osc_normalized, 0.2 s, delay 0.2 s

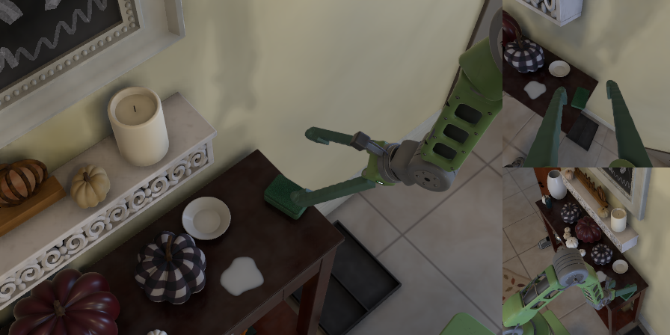R 673 -104 943, 70 10 -71, 44 -84 31, 110. Camera 274 494 2125, 35 -38 -86, -74 -67 -1

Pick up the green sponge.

[0.024, -0.001, -0.146, 0.161, -0.041, -0.146, -0.57]
